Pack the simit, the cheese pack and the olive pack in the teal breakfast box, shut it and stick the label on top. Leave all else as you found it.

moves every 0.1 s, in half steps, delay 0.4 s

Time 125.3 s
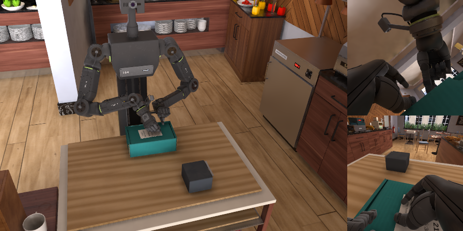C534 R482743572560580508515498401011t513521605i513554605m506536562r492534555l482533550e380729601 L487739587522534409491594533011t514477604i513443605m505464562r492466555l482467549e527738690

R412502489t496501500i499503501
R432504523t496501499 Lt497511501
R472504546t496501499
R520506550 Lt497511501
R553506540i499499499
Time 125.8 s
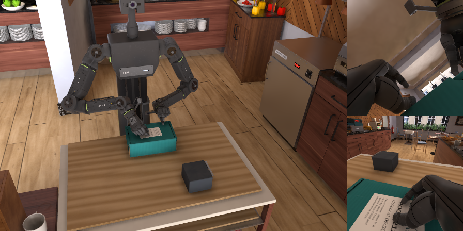C534 R465743565560579508515498401011t514522605i513555605m506536562r492534555l482533550e365724601 L487739587522534409491594533011t513476604i513443605m505464562r492466555l482467549e527738690

R568504531i499498499
R560504523i499498499
R539504516t499497501 Lt499510500
Rt499496501
Ri500499500
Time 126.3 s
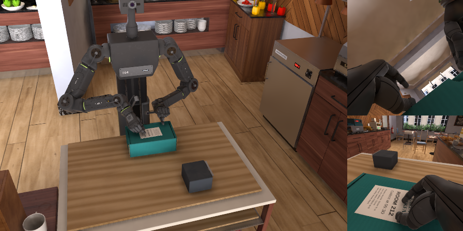C534 R464743571560580507515498401009t511525604i512557605m506536562r492534555l482533550e360724604 L487739587522534409492594533012t511478604i513443605m505464562r492466555l482467549e527738690

Lt499511501
R504504502t500495502
Rt500494502e499496496
hold
Rt499494501i500499501
hold
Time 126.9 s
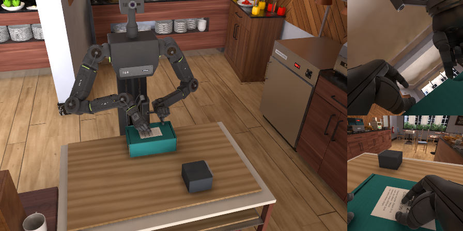C534 R470743574560580508515498401008t512525604i512556605m506536562r492534555l482533550e367728604 L487739587522534409491594533011t512477604i513443605m505464562r492466555l482467549e527738691

Ri500500501
R501488502t498492500i499506500 L503496500t500517499i500495500
R500462503t498485499i499514500 L503478500t500524498i500489500
R480436497t499483499i499521499 L499456508t500531496i500484500
R448424491t500490499i500514499 L491434522t499529496
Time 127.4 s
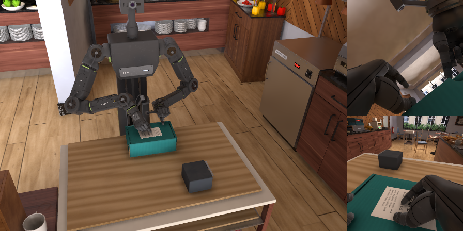C534 R470743573560580507515498401011t513522605i513554606m506536562r492534555l482533550e367727603 L487739587522534409491594533012t512478605i513443605m505464562r492466555l482467549e527738691

R415426487t501496500 L480424540t500521496
R391436485t501500500i501500500e393428501 L467424560t499508498i500498500
R378444481t501501500 L462434569t499491503
R374450479 L461442572t499486504
R384456479 L466452565t500485503
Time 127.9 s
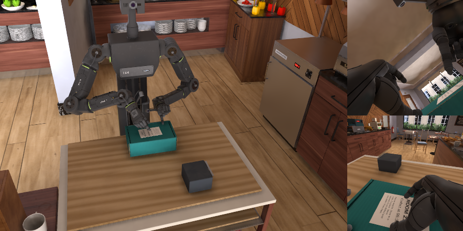C534 R467735573560580508515498401037t512505605i512573605m506536562r492534555l482533550e365725601 L487734587522535409491594534044t513503603i513429605m505464562r492466555l482467549e527738691

R405462484 L472462553
R434474489 L483474538
R464484495 L491486522
hold
hold
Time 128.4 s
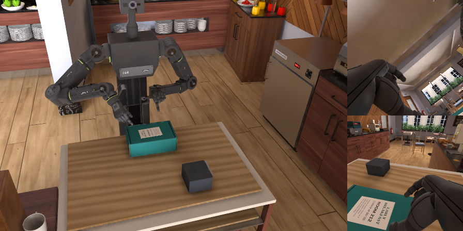C534 R444724569560580507515498401036t513506604i513573605m506536562r492534555l482533550e342708604 L480721600522534409492594534042t512499604i513427605m505464562r492466555l482467549e525737699

hold
hold
hold
hold
hold
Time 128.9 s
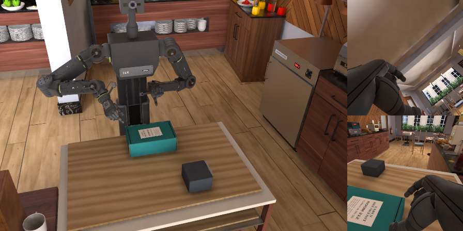C534 R436721567560580508515498401036t513506604i513573605m506536562r492534555l482533550e334699608 L478717605522534409492594533037t512495604i513427605m505464562r492466555l482467549e523736702

L501498504
hold
hold
L501500504
hold
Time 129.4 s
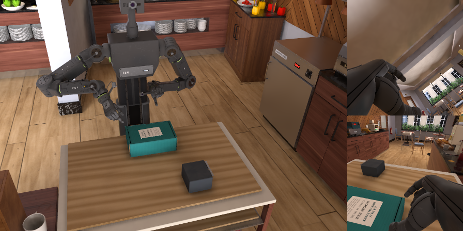C534 R436721567560580508515498401036t513506604i513573605m506536562r492534555l482533550e334699608 L478717605522534409492594533037t512495604i513427605m505464562r492466555l482467549e523736702

hold
hold
hold
hold
hold
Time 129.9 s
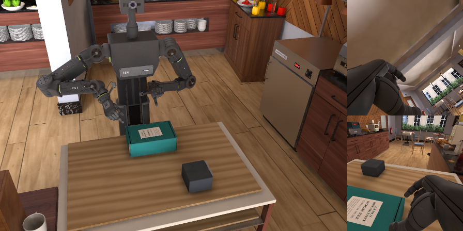C534 R436721567560580508515498401036t513506604i513573605m506536562r492534555l482533550e334699608 L478717605522534409492594533037t512495604i513427605m505464562r492466555l482467549e523736702

done
